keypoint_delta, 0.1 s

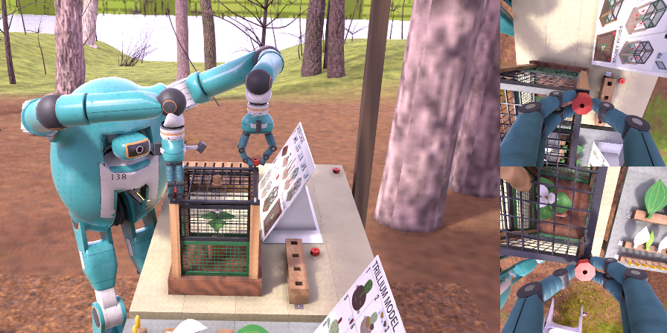R -183 665 1350, 0 100 -1, 21 -1 -98, 18, tips 0 -18 145, 12 17 146, -12 16 147. L 31 666 1556, -1 100 0, 100 1 8, 18, tips 0 18 145, 12 -18 146, -12 -17 146. Base. Camera 974, 1 40 92, 100 -2 0

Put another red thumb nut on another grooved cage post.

R500503499495500483504501519t500526487i500480492m500478490 L500503500482500508517500494t500475488i500520492m500520491 B500500500
